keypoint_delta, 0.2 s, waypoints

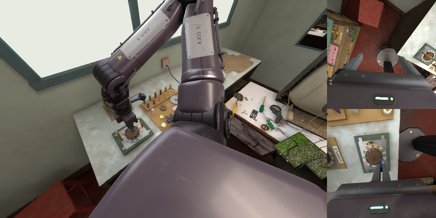R -157 458 275, 1 100 0, 63 -1 -77, 5. L -474 277 -41, 0 100 0, 45 0 89, 110. Base. Head -63 50. Camera 612, 0 77 64, 100 0 0

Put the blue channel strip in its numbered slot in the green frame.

R501552500501500496495500504 L500500501 B501500500 E505498
